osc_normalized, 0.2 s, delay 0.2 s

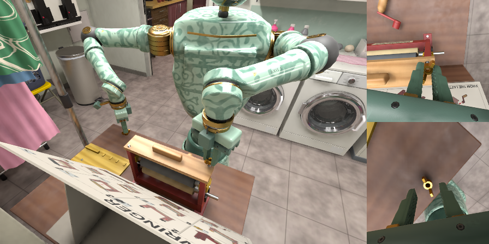R 251 -396 44, 0 0 -100, -88 -47 0, 38. L 534 -21 220, 0 0 -100, 60 80 0, 15. Base. Camera 868 -64 619, -77 -8 -64, -11 99 1

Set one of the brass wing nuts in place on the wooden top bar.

[-0.002, -0.005, -0.027, 0.000, 0.000, 0.000, 0.30, 0.001, 0.000, -0.013, 0.001, 0.002, -0.258, 1.00, 0.000, 0.000, 0.000]
